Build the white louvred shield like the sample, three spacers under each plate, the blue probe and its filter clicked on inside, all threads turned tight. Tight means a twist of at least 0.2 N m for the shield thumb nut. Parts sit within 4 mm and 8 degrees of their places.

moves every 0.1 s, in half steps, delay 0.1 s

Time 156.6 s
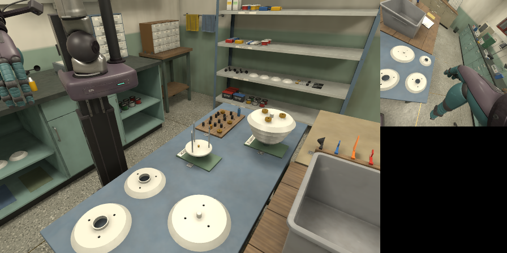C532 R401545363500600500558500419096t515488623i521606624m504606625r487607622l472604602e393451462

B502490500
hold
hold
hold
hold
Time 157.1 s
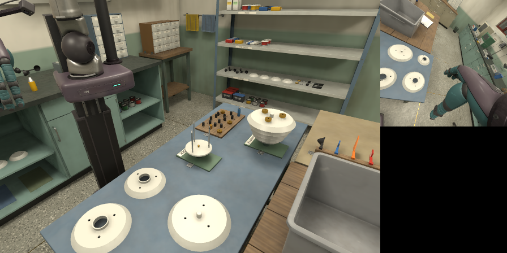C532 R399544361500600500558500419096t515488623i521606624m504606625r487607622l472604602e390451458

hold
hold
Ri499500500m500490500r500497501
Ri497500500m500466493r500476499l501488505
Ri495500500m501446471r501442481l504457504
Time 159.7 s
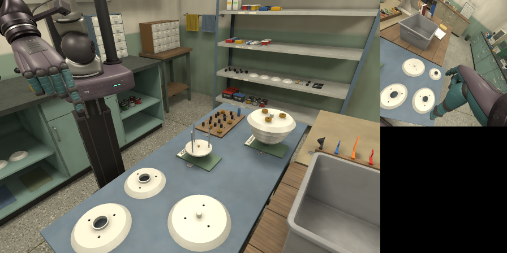C532 R434547358506599509572502430072t515488623i515605624m507544575r490540566l479539559e394453446

R668520544512478493500e553514460
R673522557513476495500e560518463
R678526573513476495500e568520470
R678528589514476497500e575522478
R681530606512476498500e583524487
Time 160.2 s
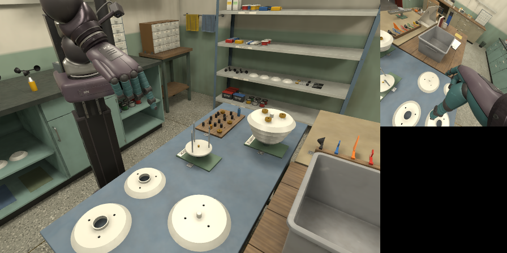C532 R470552367507598519582505444072t515488623i515605624m507544575r490540566l479539559e405456438

R681534618511476498500e588528493
R684538632508478498500e593532502
R687544644505482497500e598536511
R686548659504484495500e601540520
R680548673502486492500
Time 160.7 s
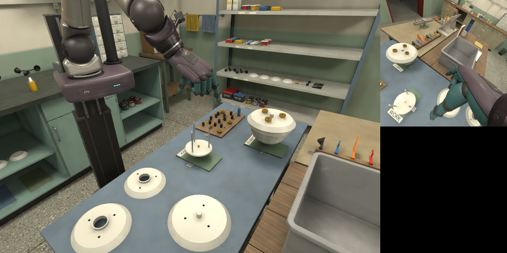C532 R513561396504596528591508460072t515488623i515605624m507544575r490540566l479539559e428464438

R667548688501488490500
R649548700503488489500
R631548708505490488500
R612546712506490487500
R594542711506490487500
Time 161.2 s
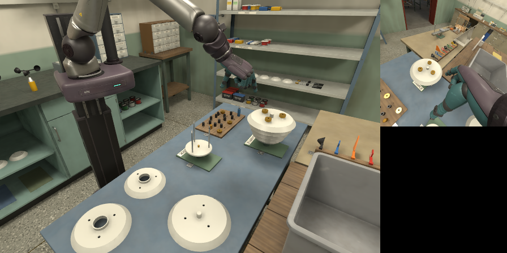C532 R544570432506595531595504468072t515488623i515605624m507544575r490540566l479539559e444471446

R574538706507490489500
R558536697507490489500
R542534686508490491500
R529530670508492491500
R519526653508492493500
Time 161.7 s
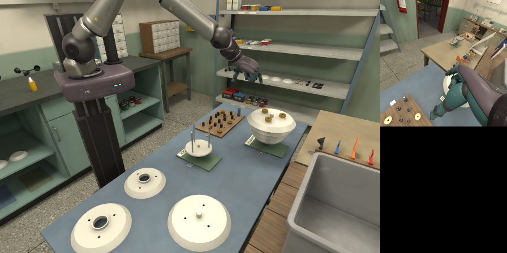C532 R561579476511593536597499475072t515488623i515605624m507544575r490540566l479539559e457481461

R509522633508494493500
R504516611506494494500
R499512586504496495500
R497508564502496496500
R497506539
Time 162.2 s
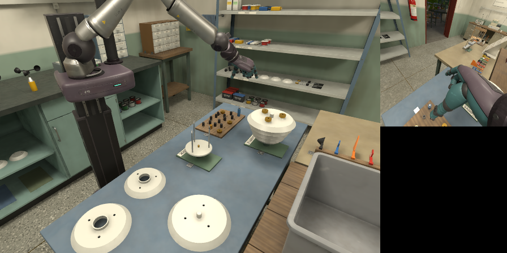C532 R565584503513590541598495480072t515488623i515605624m507544575r490540566l479539559e461486473

hold
R496498505502500499500
R496498500
hold
hold
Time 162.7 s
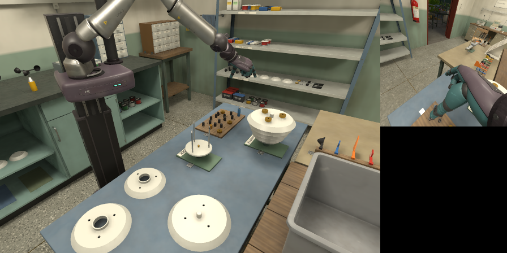C532 R565585508513590542598495481072t515488623i515605624m507544575r490540566l479539559e461487475

hold
hold
R496496500
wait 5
Rt500501501i500498501
R496502500t500512502i500483502
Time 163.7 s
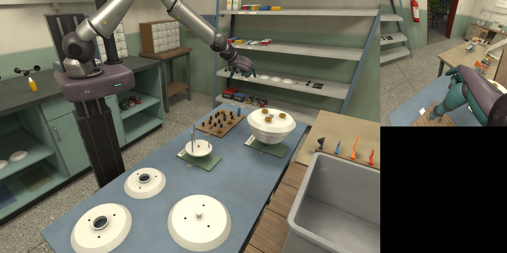C532 R564585508513590542598495481071t515488623i515605624m507544575r490540566l479539559e461487475

R496512500t500512501
R496532500t500513501i500488500
R497554499i500491499
R497582499i500489500
R497602499t500503498i500488500
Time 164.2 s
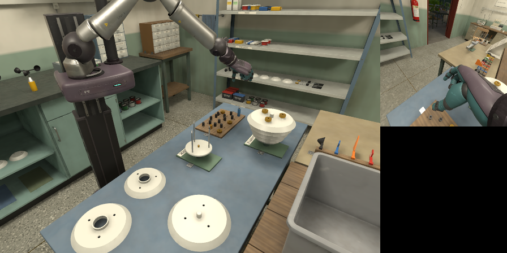C532 R564591508513590542598495481045t515504626i515584625m507544575r490540566l479539559e463489473

R497616499t500507499i500488500
R497616499t500510500i500488500
R497608499t500511500i500495500
R496596500t500511500i500496500
R497572502t500510500
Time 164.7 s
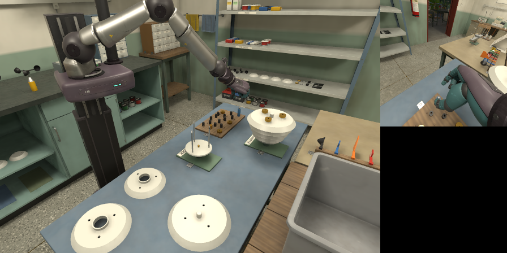C532 R564615508513590542598495481025t515516625i515568626m507544575r490540566l479539559e472506465

R497548502i500499500
R498522501t501511498i502487497m500500498r500501499l500500499
R497508499t500504500i500499500m499500500r500501500l501500500
Rt500512497i501489497m500500499r500500499
Rt499499501i499506501m500500501r500500501l500500501
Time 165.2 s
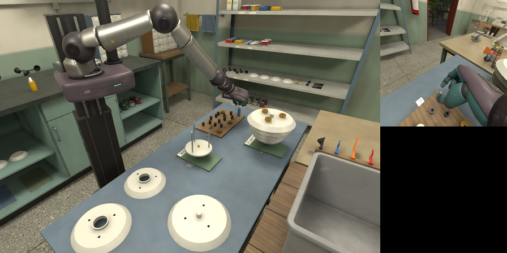C532 R564623508513590542598495481010t516528624i516562625m506544574r490541566l479539559e475515462

hold
hold
Rt500498500
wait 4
R495506499
R493514500
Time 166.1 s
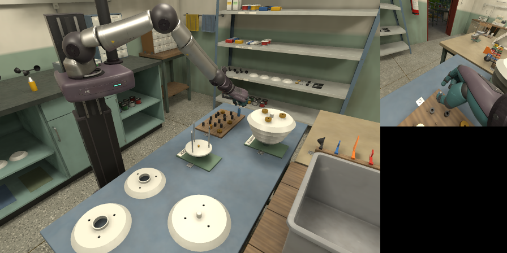C532 R564623508513590542598495481013t515527624i515566625m506544575r490540566l478539560e475515462

R493528500
R496534500t500505500i500496500
R497534499
R496528500t500505500i500496500
R497516499t500504500i500496500
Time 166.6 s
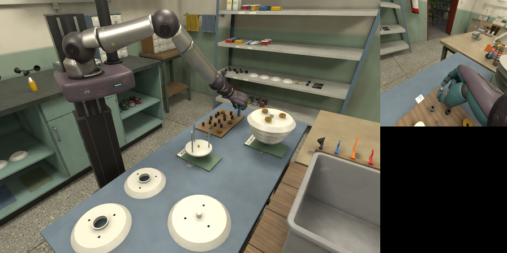C532 R564629508513590542598495481008t515531624i515563625m506544575r490540566l478539560e476520461

Rt500504500i500496500
Rt500501499i500498499
Rt500507497i501492497m500500498r500500498l500500498
Rt501514495i502486495m500500497r500500497l501500497
R497498502t502516495i503485495m500500497
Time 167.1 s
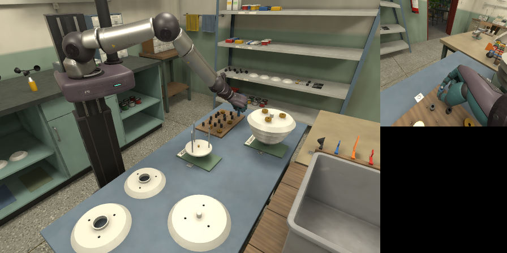C532 R564631508513590542598495481004t515533624i516560625m506544574r490540566l478539559e477522460

R497490502m500500497r500500497l501501497
R497478502m500500497r500500497
R495460496m500500497l500500498
R491440492m500500497r500500497l500500498
R479428471
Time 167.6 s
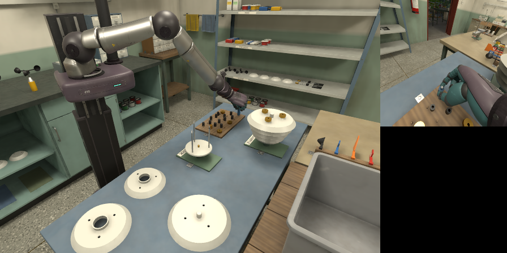C532 R564629508513590542598495481002t515534624i517560625m507544569r491540561l479540555e476520461

R460420447m500500497r500500497l500501498
R444422419
R431426404500498500500m500500497r499501498l500501498
R427436397
R423442394
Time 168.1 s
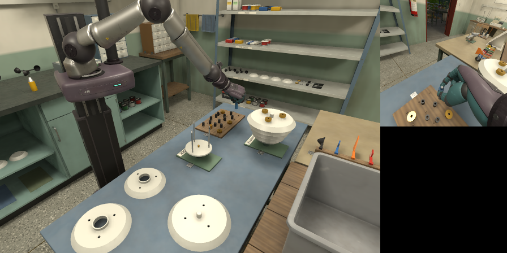C532 R554612494513590542598494481002t515534624i517560625m507544564r490541557l479541552e467501443

R422450392m500501498r500501499
R421452391501498502500
R421456391
R420458389
R420460389500498500500r500502499
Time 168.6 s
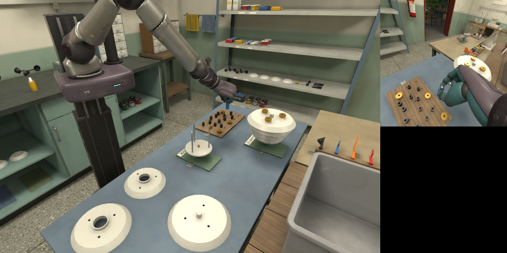C532 R540602473513590542598495481003t515534624i517560625m507545562r490542556l478541551e454493424

R419464387
R419466387500496500500
R419468387
R421470386
R421474386
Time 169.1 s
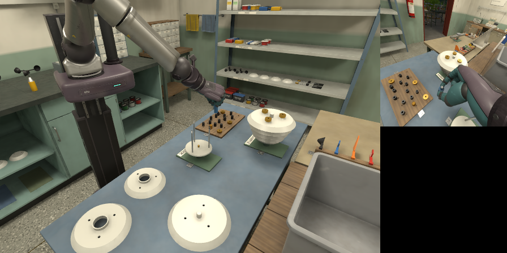C532 R523595449512590542598495483003t515534624i517560625m507545562r490543556l478541551e432489405

R423480390
R425486398
R439496417
R457508444500498500500t503515495
R476512470
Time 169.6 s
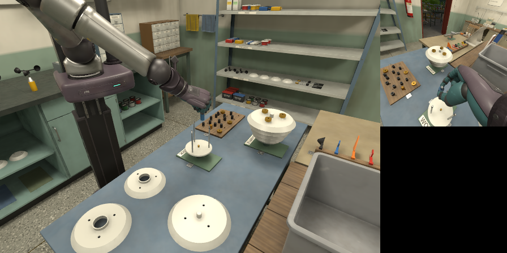C532 R508591427512590542598495483003t515534624i517560625m507545562r490543556l478541551e407491393

R490508487
hold
hold
hold
hold
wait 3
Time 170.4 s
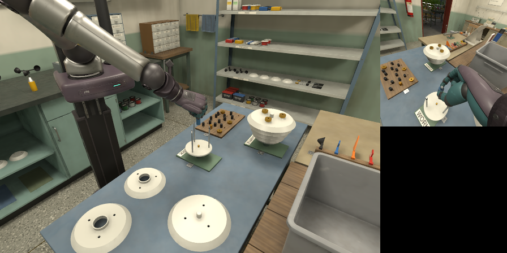C532 R505593423511590542599495484003t516534624i517560625m507545562r490543556l478541551e404493391

hold
R499498503
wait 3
R499512498
R499528498498500501500
R499556498
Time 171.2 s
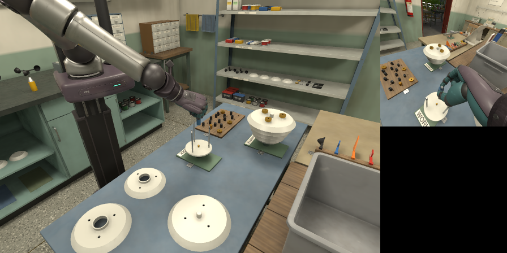C532 R505594423511590542599495484003t516534624i517560625m507545562r490543556l478541551e404493391

R500576500
R498590501
R498592501
R497576499
R497556502
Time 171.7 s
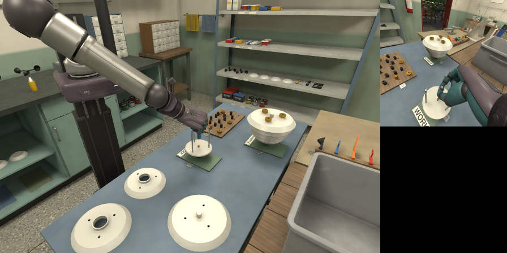C532 R505610423511590542599496484003t516534624i517560625m507545562r490543556l478541551e409505385

R497532499
hold
hold
hold
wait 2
Rt503515495
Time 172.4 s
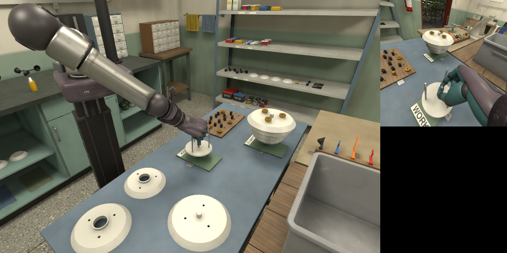C532 R505616422511590542599495484003t516534624i517560625m507545562r490543556l478541551e410512383

hold
hold
R497502502
R495506503
R495510503
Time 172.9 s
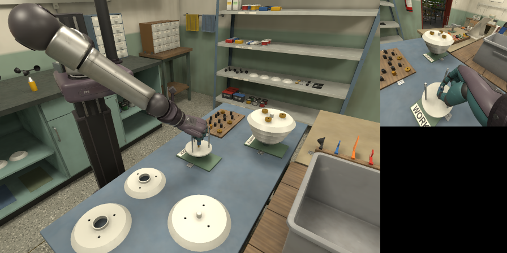C532 R505617422511590542599495484003t517534624i517560625m507545562r490543556l478541551e410512383

R497510502
R496508500
R497506499
hold
hold
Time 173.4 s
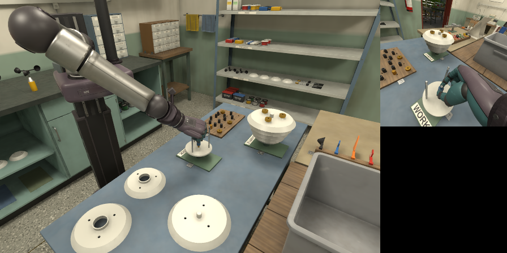C532 R505618423511590542599495484003t518535624i517560625m507545562r490543556l478541551e410514383

hold
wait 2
R496508500t501522491i503477490m500500501
R494510501t502526489i504473487
R494514501t502527488i505472486
R495512503
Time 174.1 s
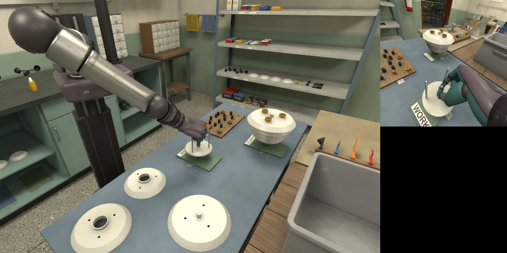C532 R505618423511590542599495484002t517535624i516559625m507545563r490543556l478541551e410514383

R494510501498500501500t502528488i505473487
R494508501
hold
hold
R498498501500500500500
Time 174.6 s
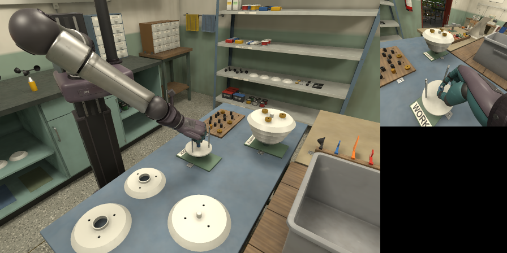C532 R504619422511590541599495484002t518535624i517559625m507545563r490543556l478541551e410515382

hold
hold
R498500501
R498498501
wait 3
Rt501526489
Rt500513495i501487495
Rt500499500i500501500
Rt500498500i500502500
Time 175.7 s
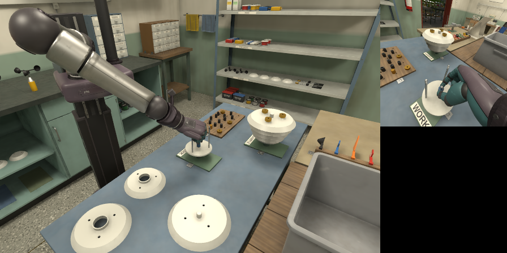C532 R505619422511590541599495484003t517534624i516560625m507545563r490543556l478541551e410514383

Rt501498500i501502500
Ri500501500
Rt500499500i500501500
R497494502t500498500i500501500
R496486505t500497500i500501500
R496472505t499497500m500499505r500499502l500499504
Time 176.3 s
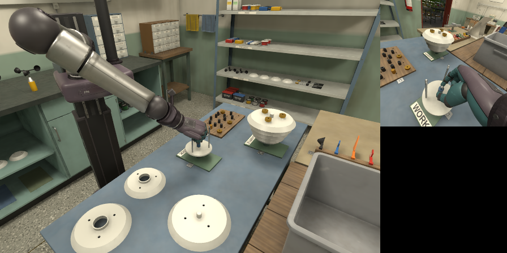C532 R505619423511590541599495484008t517531624i516563625m507545563r490543556l478541551e410514383

R497458502t498498500i499501500m500498507r500498506l500499503
R498454501498498501500m500499507
R497462499498496501500i499501500m500500502l500500502
R497476502494488501500m500500502r500500503
R494486501489480504500m499500502
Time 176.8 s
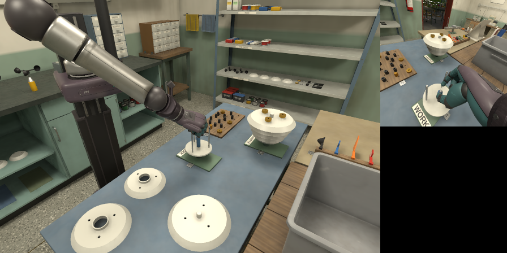C532 R504611423510591541599496485011t516528624i515565625m507544570r490541562l478540555e409507385

R492492502481472504500l500500502
R489496502480466505500m500500502r500500502
R490498503476462502500m500500502
R488498500476460502500l501500501
R489498502478464501500r500499501
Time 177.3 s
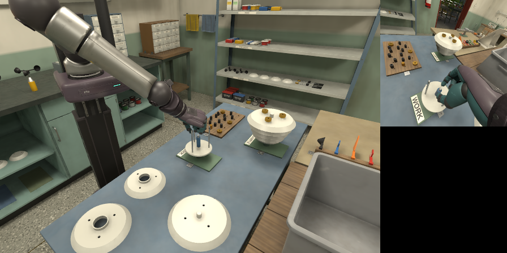C532 R502610422500596529600498508011t516528624i515565625m506543573r490541565l478540557e412502388

R489498502481470499500
R492502502486478499500l500499501
R494506501491486501500
R497512502
R498514501l500500501
